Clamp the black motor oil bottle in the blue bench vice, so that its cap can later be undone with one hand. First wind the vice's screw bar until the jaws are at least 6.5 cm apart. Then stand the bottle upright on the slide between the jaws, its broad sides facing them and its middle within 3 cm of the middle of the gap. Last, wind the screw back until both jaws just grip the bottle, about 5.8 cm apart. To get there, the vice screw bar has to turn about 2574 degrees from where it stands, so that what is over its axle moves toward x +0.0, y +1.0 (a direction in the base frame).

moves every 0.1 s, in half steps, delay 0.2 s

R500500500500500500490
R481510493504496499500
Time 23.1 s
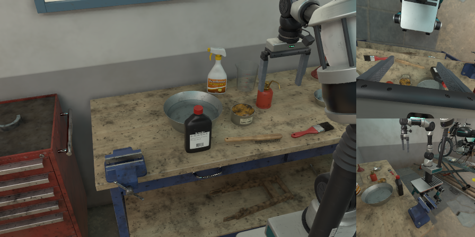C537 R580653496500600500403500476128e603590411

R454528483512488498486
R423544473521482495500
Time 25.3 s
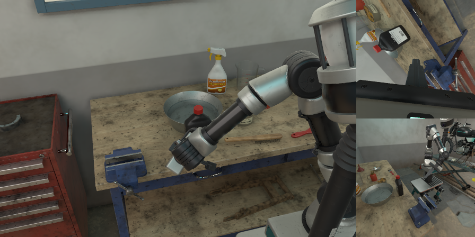C537 R489703465488566574444557440000e569599423

R386562479529474494500
R385564483529474494500
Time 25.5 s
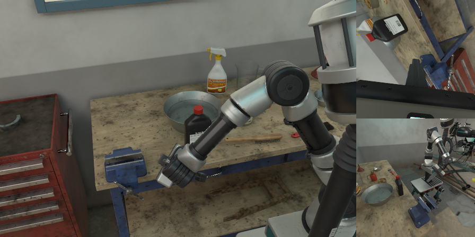C537 R479708462483559579451564441000e558606425

R387564488529474494500
R392560492529474494500
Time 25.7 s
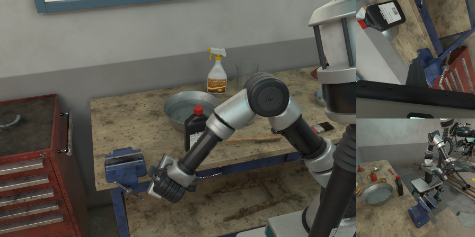C537 R469714460478553582456570443000e547614424

R402554496527476494500
R417546500523480495500
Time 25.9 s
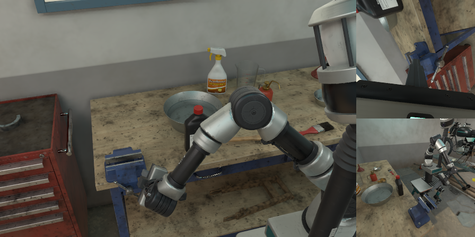C537 R459720459472546584462575447000e538622422

R431540502519484497500
R453526503512488498500
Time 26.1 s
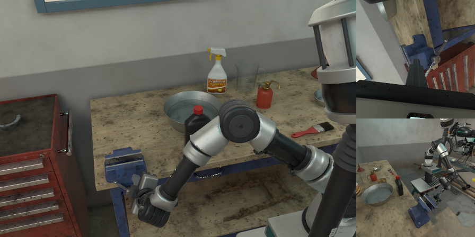C537 R450724458467540586467580450000e531631420

R475512504
hold
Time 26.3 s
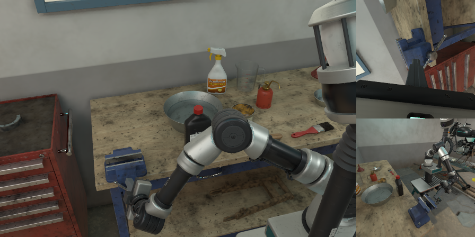C537 R444728458464535586470583453000e527637418

hold
hold
